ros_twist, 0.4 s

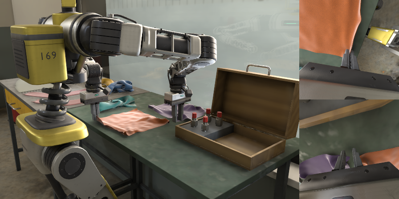R 459 -65 785, 0 0 -100, -100 1 0, 21. L 199 183 784, 0 0 -100, -100 0 0, 2. Base. Camera -343 -896 1207, 59 76 -28, 78 -62 -1

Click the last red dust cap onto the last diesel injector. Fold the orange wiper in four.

right_twist: {linear: {x: -0.004, y: -0.001, z: 0.073}, angular: {x: 0.00, y: 0.00, z: 0.00}}
right_gripper: {position: 0.026}
left_twist: {linear: {x: 0.000, y: 0.000, z: 0.000}, angular: {x: 0.00, y: 0.00, z: 0.00}}
left_gripper: {position: 0.000}
cmd_vel: {linear: {x: 0.000, y: 0.000}, angular: {z: 0.000}}
